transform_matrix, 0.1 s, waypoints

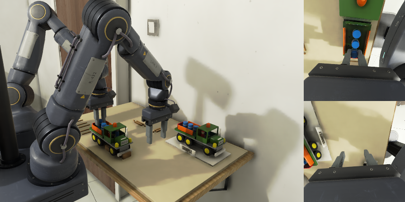R 403 -259 110, 0 1 -100, -100 0 0, 60. L 329 18 99, 0 0 -100, -100 0 0, 20. Base. Camera -162 -840 531, 64 69 -33, 74 -67 2
right matrix: 0.001 -1.000 0.000 0.403 -1.000 -0.001 0.010 -0.259 -0.010 0.000 -1.000 0.110; gripper: 0.060
left matrix: -0.002 -1.000 -0.001 0.329 -1.000 0.002 0.000 0.018 0.000 0.001 -1.000 0.099; gripper: 0.020
base: 0.000 0.000 0.000

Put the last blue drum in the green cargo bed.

right matrix: 0.001 -1.000 0.000 0.403 -1.000 -0.001 0.000 -0.259 0.000 0.000 -1.000 0.109
left matrix: -0.011 -1.000 0.002 0.329 -1.000 0.011 0.003 0.017 -0.003 -0.002 -1.000 0.093; gripper: 0.000
base: 0.000 0.000 -0.001
